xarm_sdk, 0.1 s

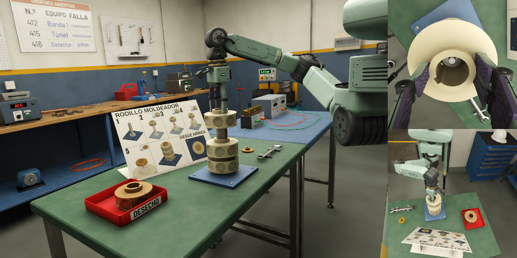R 673 75 1065, 0 0 -100, 95 -30 0, 57. Base. Camera -29 759 1213, 77 -60 -22, -63 -77 -8
arm.set_servo_cartesian([672.6, 75.4, 1065.2, -179.8, -0.1, 72.5])
arm.set_gripper_position(404)
base.move(0.0, 0.0, 0.0)

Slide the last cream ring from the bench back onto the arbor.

arm.set_servo_cartesian([672.5, 75.5, 1061.3, -179.8, 0.0, 72.4])
arm.set_gripper_position(321)
base.move(0.0, 0.1, 0.0)
